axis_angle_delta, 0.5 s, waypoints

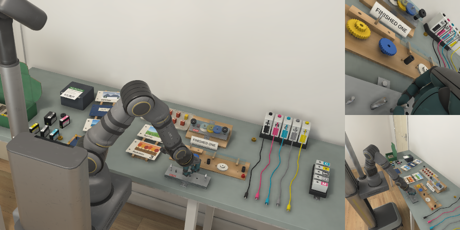R 353 -270 24, 0 0 -100, 86 -52 0, 0, tips 15 30 90, 16 45 92, 6 38 53. Base. Camera -894 -551 1166, 79 24 -56, 33 -94 7

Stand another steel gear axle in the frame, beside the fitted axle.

position: 0.0 0.0 0.0; gripper: 0.5; thumb: 0.0 -0.5 0.0; index: -0.1 0.5 0.0; middle: 0.0 0.0 0.1
base: 0.0 0.0 0.0
